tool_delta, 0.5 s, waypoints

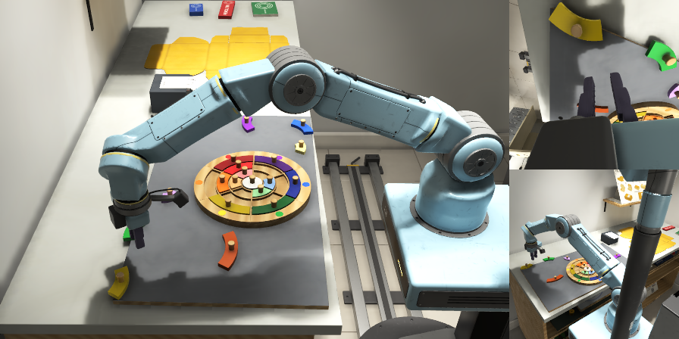R -228 762 818, 0 100 0, -50 0 86, 21. Base. Camera 859, 0 58 81, 100 0 0

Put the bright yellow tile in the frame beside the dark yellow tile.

R549477524500501483500 B500500500
